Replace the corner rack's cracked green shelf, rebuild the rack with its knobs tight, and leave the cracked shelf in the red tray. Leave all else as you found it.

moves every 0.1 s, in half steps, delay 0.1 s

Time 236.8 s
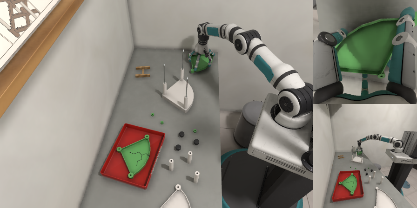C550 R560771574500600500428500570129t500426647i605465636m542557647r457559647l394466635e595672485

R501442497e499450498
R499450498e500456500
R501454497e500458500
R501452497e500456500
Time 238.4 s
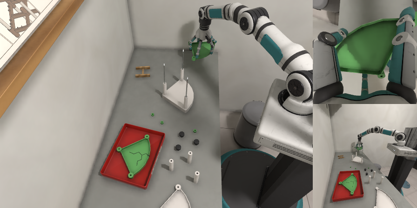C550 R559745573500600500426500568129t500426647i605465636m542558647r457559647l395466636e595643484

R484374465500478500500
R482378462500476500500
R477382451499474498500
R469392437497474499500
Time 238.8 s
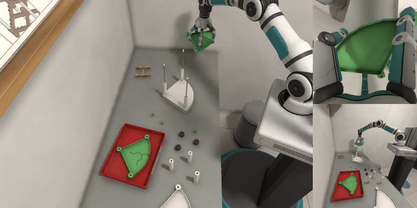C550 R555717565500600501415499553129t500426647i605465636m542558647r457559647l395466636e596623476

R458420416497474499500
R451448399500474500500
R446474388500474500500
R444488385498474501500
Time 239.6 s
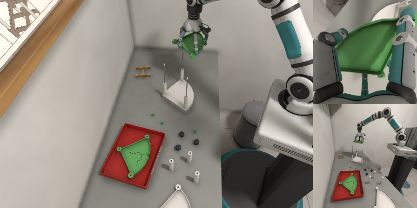C550 R533699524500600501401500517129t500426647i605465636m542558647r457559647l395466636e592596450

R453496403498480501500
R462498419498482501500
R473500440498488501500
R481500460498492501500
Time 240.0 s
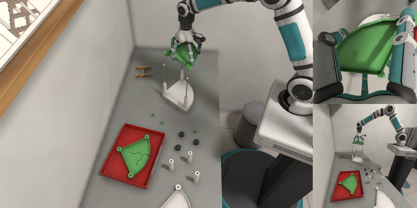C550 R522699503500600501400500502129t500426647i605465636m542558647r457559647l395466636e589591440

R492500480
hold
hold
hold
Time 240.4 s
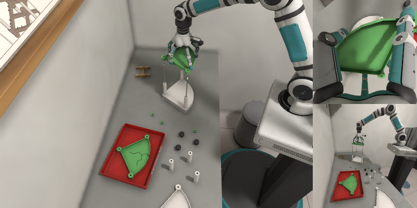C550 R519700497500600500400500498129t500426647i605465636m542558647r457559647l395466636e589591438

hold
hold
R504498503
hold
hold
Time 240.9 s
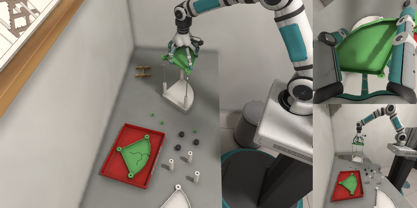C550 R520700497500600500400500498129t500426647i605465636m542558647r457559647l395466636e589591438

hold
Rm481476498r518472498
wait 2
R504514498
R503530496
R501530497
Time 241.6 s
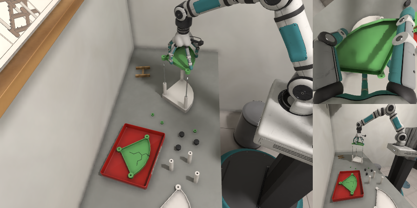C550 R520701497500600500400500498129t500426647i605465636m542558647r457559647l395466636e588591439

R500520500
R503512501
R504508500
R504506500
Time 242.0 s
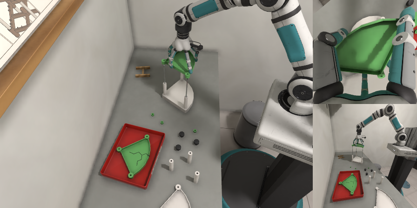C550 R520707497500600500400500498129t500426647i605465636m542558647r457559647l395466636e587593440

R502506499
R502504499
hold
hold
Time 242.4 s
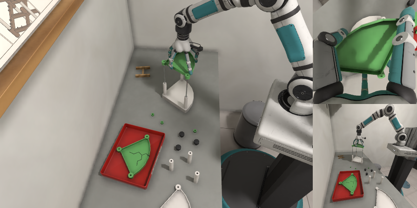C550 R520708497500600500400500498129t500426647i605465636m542558647r457559647l395466636e586593440

hold
R502520499
R502542499
R503554501
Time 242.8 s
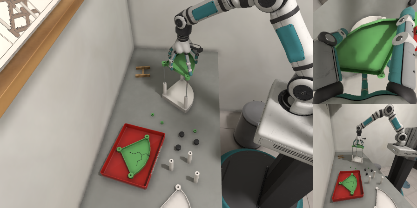C550 R520711497500600500400500498129t500426647i605465636m542558647r457559647l395466636e586594441

R503552501
R502554499
R502552499
R502554499
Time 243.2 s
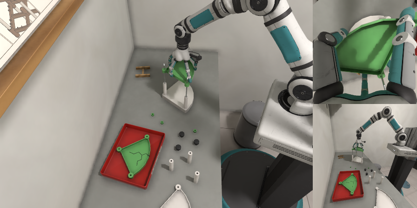C550 R520724497500600500400500498129t500426647i605465636m542558647r457559647l395466636e582598444

R503554501
R503552501
R502552499
R502548499
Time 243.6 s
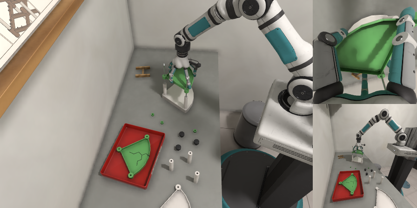C550 R520736497500600500400500498129t500426647i605465636m542558647r457559647l395466636e578604448

R502540499
R502528499
R502518499m483475498
R502508499
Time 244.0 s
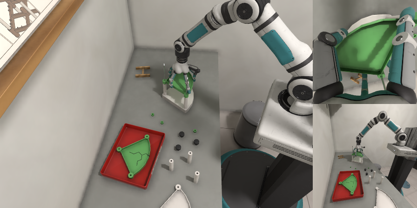C550 R520744497500600500400500498129t500426647i605465636m542558647r457559647l395466636e575609450

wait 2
Rt500516501i498501502m491488501r510486501l503501502
Rt500499500i501500500m500500501r500500501l499500500
Rm500501500r499500500
Ri499500500r499500500
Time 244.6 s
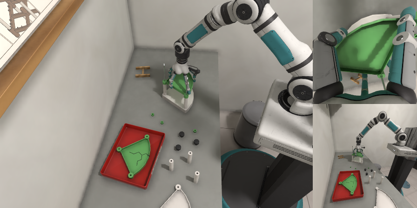C550 R520745497500600500400500498131t500425647i606465635m543558647r456560647l395465636e574609450

Rt500499500i499500501m500500499
R503494501i498501502m501500500r500501500
R503474501t500496500i498501502m503503500r498503500
R503448501t500493500i503500498m506508500r495507500l499500499
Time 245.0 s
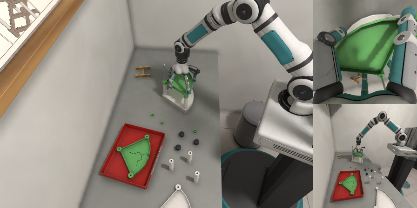C550 R520744497500600500400500498136t500423647i605465636m544560647r455561647l394465636e574609450

R502426499t500491500i506498495m506509500r494509500l495498496
R502418499i506498494l493498494
R500414500i505499496r499502500l493498494
R500414500i503499497l496499497
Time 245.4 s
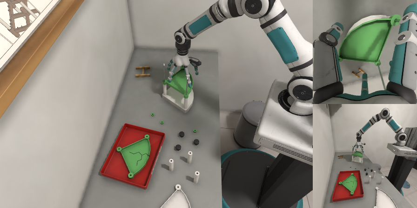C550 R520728497500600500400500498157t500414647i609464632m550569647r449570647l391465633e579602446

R503414501t500501500l497499497
R503414501i504499497
R501420502
R500430500i502500498
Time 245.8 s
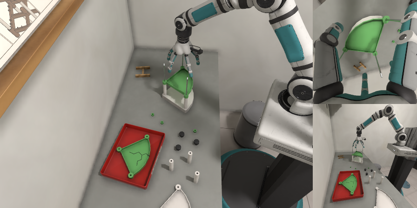C550 R520712497500600500400500498156t500414647i611464631m551569647r449569647l388464630e585594441

R502446499
R502460499
R503478501
hold
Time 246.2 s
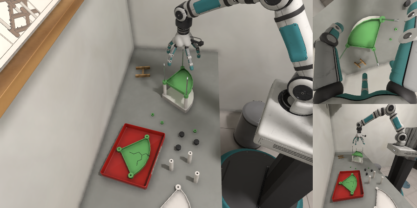C550 R520700497500600500400500498156t500414647i613464629m551569647r449569647l387463629e589591438

hold
R502500499
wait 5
Rt500499500i499500501l501500501
Rt500498500i492502507m501501500r499501500l508502507
Rt500497500i483505513m502502500r499502500l517506513
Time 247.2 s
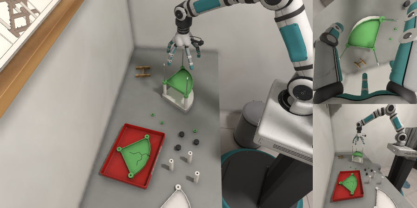C550 R520700497500600500400500498156t500414647i613464629m551569647r449569647l387463629e589591438

Rt500497500i477507515m502503500r498503500l523508515
Ri480507511l520507511
hold
hold
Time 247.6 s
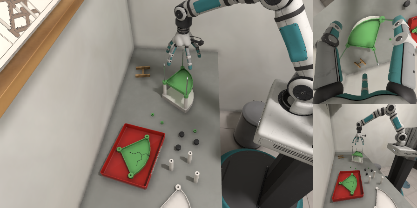C550 R520700497500600500400500498158t500410647i591470644m553573647r447573647l409471644e589591438

hold
hold
R505498470t500503500i495501501m498497500r502497500l504501501
R505498436t500507500i492502501m496494500r504494500l508502501
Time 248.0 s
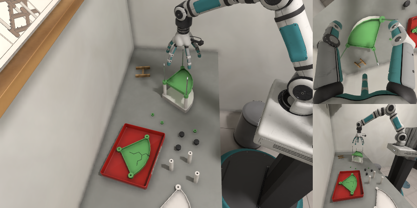C550 R520700497500600500400500498158t500410647i586472646m553573647r447573647l414472646e589591438

R506496404t500509500i490503500m494492500r506492500l510503500
R507498385t500510500i490503500m494492500r506492500l510503500
R508498378t500508499i490503499m494492499r506492499l509503499
R507498376t500506500i490503500m494492500r506492500l510503500
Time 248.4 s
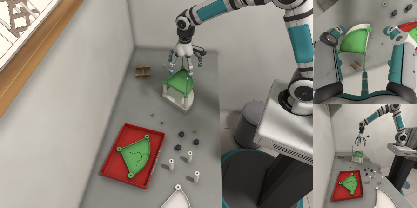C550 R521700475500600500400500498139t500422647i573476647m546563647r454563647l426476647e593585429

R507498376t500505500i490503500m494492500r506492500l510503500
R509500375t500506500i490503500m494491500r506492500l510504500
R510500377t500507500i489504500m493491500r506491500l511504500
R510504377t500508500i489504500m493491500r506491500l511504500
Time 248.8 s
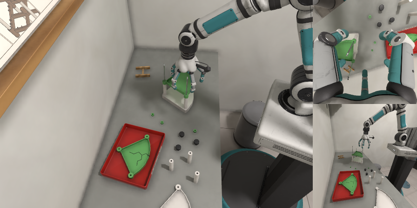C550 R521700451500600501400500498121t500429647i563479647m539554647r461554647l437479647e599580417

R507518381t500508500i489504500m493491500r507491500l511503500
R506534384t500509500i489504500m493491500r507491500l511503500
R507554393t500509500i489504500m493490500r507491500l511503500
R508572403t500509500i489503500m493490500r507491500l511504500
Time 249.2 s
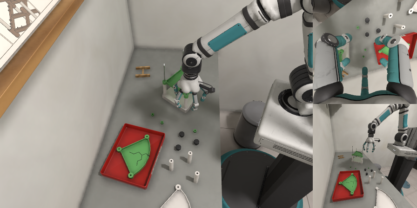C550 R522705422500600501400500498093t500440647i548485647m530542647r470542647l451484647e601578409

R507584410498498501500t500509500i489503500m493490500r507490500l511504500
R505588416t500510500i489503500m493490500r507490500l511504500
R507590419t500510500i489504500m493491500r507490500l511504500
R506588422t500511500i488504500m493491500r507490500l511504500
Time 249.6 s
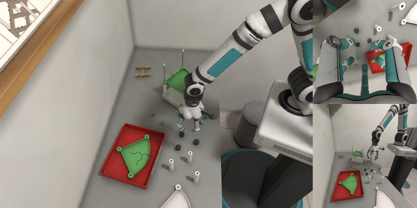C550 R523724402500600501400500498066t500452647i535488647m522530647r478531647l464489647e590582404

R505576432t500511500i493503500r507491500l511503500
R504562444t500511500i495502500m497495500r504495500l506502500
R505546459t500511499i496501499m497496499r503496499l504501499
R503532471t500511500i497501500m498497500
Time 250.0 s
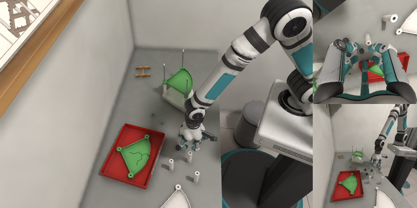C550 R524739388500600501400500498043t500466647i526492647m516522647r485522647l475492647e578589397

R501516486t500505500
Rt500502500i499500500
R503498501t500503498i493502497m496495497r504495498l507502498
Rt500502500i499500500m500500499r500499500l501500500
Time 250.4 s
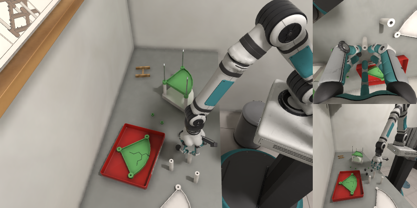C550 R524743385500600500400500498034t500474647i524492647m514520647r486520646l476492646e575592394

Rm501501500r499501500
Ri503499501r498502501
hold
hold
R503524501
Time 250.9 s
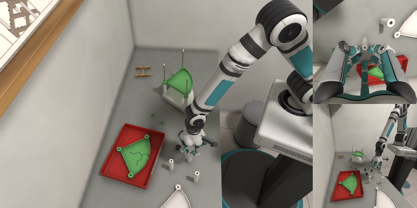C550 R524743385500600500400500498033t500475647i523493647m514520646r486519646l478493646e575592395

R503552501
R502568499
R503566501
R503556501
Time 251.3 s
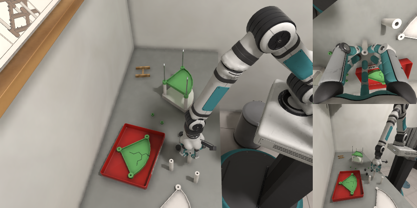C550 R524752385500600500400500498033t500475647i523492647m514520646r485520647l477492646e568598393

R503542501
R503522501
hold
hold
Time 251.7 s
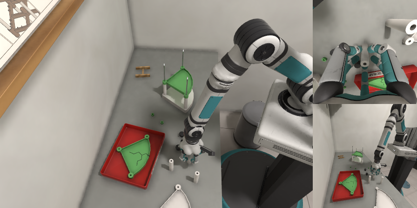C550 R524762385500600500400500498033t500475647i523492647m514520646r485520647l477492646e562605392

R503498501
Rt500502500i498501500m499499500r501499500l501500500
Rt500506500i495502500m497496500r503496500l504502500
Rt500509500i492503500m495494500r505493500l507503500
Rt500505500i495501500m494492500r503496500l509503500
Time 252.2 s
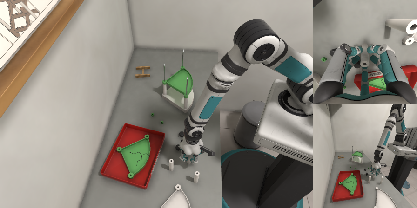C550 R524762385500600500400500498027t500479647i521493647m513518646r487518647l479493646e562605392

Rt500506500i495502500m497496500r504495500l505501500
Ri495501500m497496500r503496500l505501500
Rt500504498i494502497m497496497r504495497l505502497
Rt500508495i490503494m493490493r507491493l510504494
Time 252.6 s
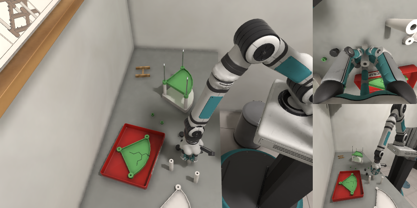C550 R524762385500600500400500498017t500484648i515495647m510514648r490514648l485495647e562605392

Rt500509494i490503493m493490492r507490492l511504492
Rt500507496i492503495m495492494r505492494l509503494
hold
Rl508503495
